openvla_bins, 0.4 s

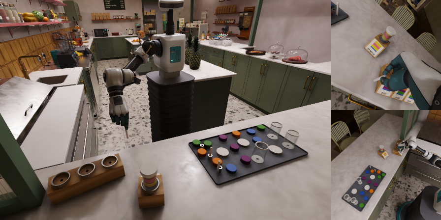R -174 71 731, 3 88 48, 33 45 -83, 0, tips 15 38 124, 16 57 125, 6 45 63, -10 43 56, -22 42 51. Base. Camera 580, -2 -88 -48

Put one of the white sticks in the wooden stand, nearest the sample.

128 129 127 128 128 128 0 129 129 129 128 128 128 128 128 128 128 128 128 128 128 128 152 58 137
